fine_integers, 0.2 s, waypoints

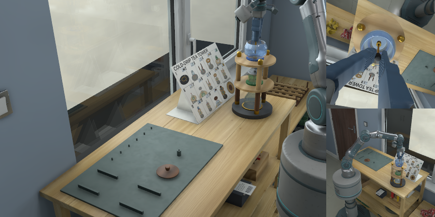R 481 -417 377, 2 0 -100, -13 99 0, 12. Base. Camera -195 1255 946, 52 -72 -46, -82 -57 -4
48080,-41745,37703,-2107,31126,-46,1232,0,0,0

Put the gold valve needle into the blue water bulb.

47873,-41637,36435,-2095,30969,-65,277,9,-1,-1
